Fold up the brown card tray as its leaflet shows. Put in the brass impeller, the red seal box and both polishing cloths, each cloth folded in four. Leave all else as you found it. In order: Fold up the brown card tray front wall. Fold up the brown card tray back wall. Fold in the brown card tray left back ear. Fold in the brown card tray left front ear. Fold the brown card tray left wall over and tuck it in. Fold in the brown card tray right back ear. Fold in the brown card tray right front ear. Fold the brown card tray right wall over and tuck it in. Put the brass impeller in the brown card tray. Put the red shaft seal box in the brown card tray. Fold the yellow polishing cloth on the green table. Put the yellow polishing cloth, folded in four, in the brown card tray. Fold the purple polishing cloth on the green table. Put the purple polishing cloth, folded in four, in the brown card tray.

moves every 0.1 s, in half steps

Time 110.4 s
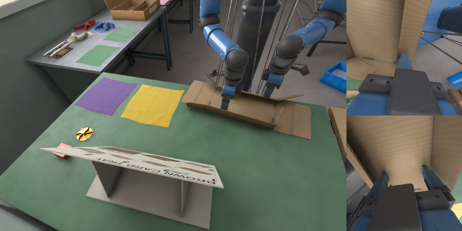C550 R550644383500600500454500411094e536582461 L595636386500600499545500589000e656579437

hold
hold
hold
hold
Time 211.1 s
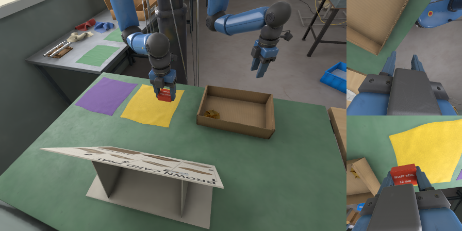C550 R484621378499600500405499532059e443582446 L583615401501600501488499599044e545582467

R599498512
R599498512
R601500512
R602500514
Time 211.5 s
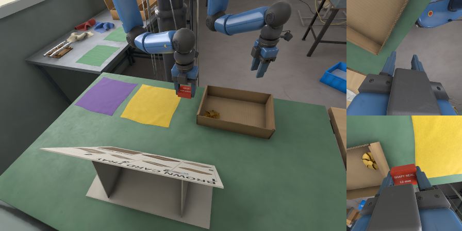C550 R505621381499600500405499532059e451581439 L583615401501600501488499599044e545582467

R600500514
R600500514
R599498512
R597500512
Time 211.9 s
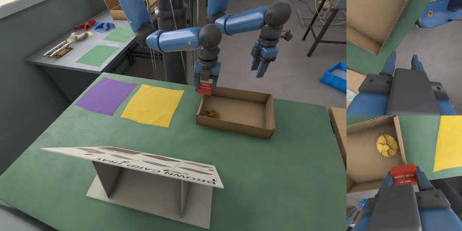C550 R527621385499600500405499532059e463578433 L583615401501600501488499599044e545582467

R582504509
R563512504
R539528502
R516542501
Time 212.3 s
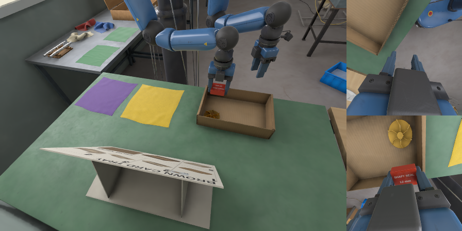C550 R539626386499600500405499532059e472574429 L583616401501600501488499599044e545582467

R502556500
R500562500
R498558500
R498546500
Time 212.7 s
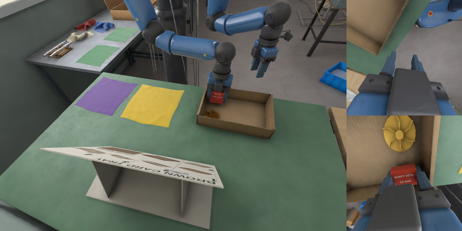C550 R539639386499600500405500532059e472574429 L583615401501600501488499599044e545582467

R500532500
R500520500
R500510500
R500506500
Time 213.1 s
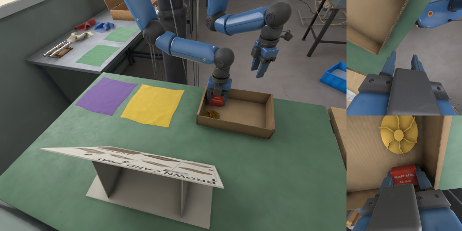C550 R539643386500600500405500532059e472574429 L583615401501600501488499599044e545582467

hold
hold
R500500500500500500508
hold
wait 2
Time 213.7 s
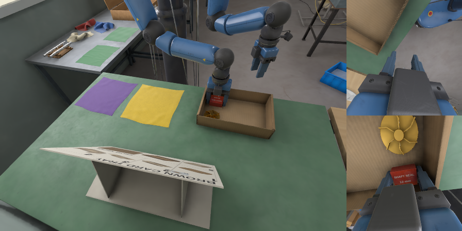C550 R539643386500600500405500532067e472574429 L583615401501600501488499599044e545582467

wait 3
R498498500
R498494500
R500480502
R500462502
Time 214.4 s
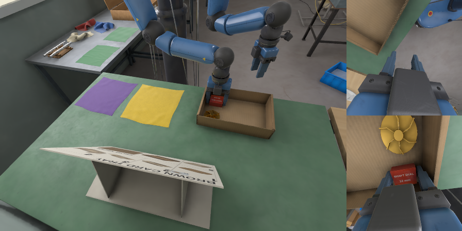C550 R539641386500600500405500532067e472574429 L583615401501600501488499599044e545582467

R500442500
R500430498
R498426498500496500500
R497432496500490500500
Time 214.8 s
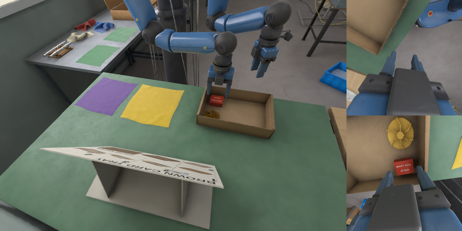C550 R538627386500600500405500530067e472574430 L583615401501600501488499599044e545582467

R492458491500478502500
R490484485500468502497
R487498484500464500500
R487498482500464500500
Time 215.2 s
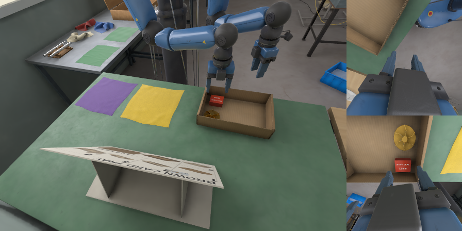C550 R536621383500600500400500510067e472574428 L583615401501600501488499599044e545582467

R487498484500464500500
R487498484500464500497
R485498484500464500500
R487498484500464500497
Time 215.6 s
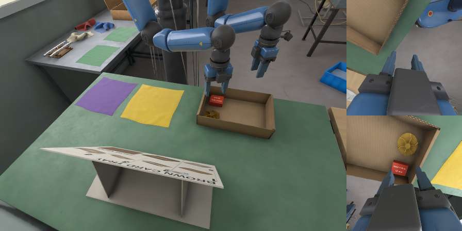C550 R533621379500600500402500482061e470574427 L583615401501600501488499599044e545582467

R487498484500462500500 L497500494
R487498484500462500497 L492500489500498500500
R487498484500464500500 L490500485
R487498484500464500497 L489502482500496500500
